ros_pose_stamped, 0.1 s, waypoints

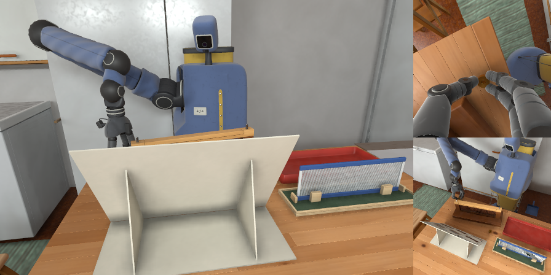R 556 -330 892, -1 0 -100, -94 33 1, 14, tips 0 -19 176, 15 17 178, -15 19 178. Base. Camera 1411 -6 1283, -94 -1 -33, -1 100 -2
pose: {position: {x: 0.5561, y: -0.3305, z: 0.8917}, orientation: {x: 0.577, y: -0.817, z: -0.003, w: 0.007}}
gripper: {position: 0.0144}
thumb: {thumb_x: 0.0000, thumb_y: -0.0192, thumb_z: 0.1763}
index: {index_x: 0.0152, index_y: 0.0168, index_z: 0.1778}
middle: {middle_x: -0.0152, middle_y: 0.0187, middle_z: 0.1785}
base: {forward: 0.0000, left: 0.0000, turn_left: 0.000}

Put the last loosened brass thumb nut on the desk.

pose: {position: {x: 0.5556, y: -0.3307, z: 0.8837}, orientation: {x: 0.576, y: -0.817, z: 0.001, w: 0.005}}
gripper: {position: 0.0000}
thumb: {thumb_x: 0.0000, thumb_y: -0.0065, thumb_z: 0.1715}
index: {index_x: 0.0152, index_y: 0.0090, index_z: 0.1748}
middle: {middle_x: -0.0152, middle_y: 0.0078, middle_z: 0.1744}
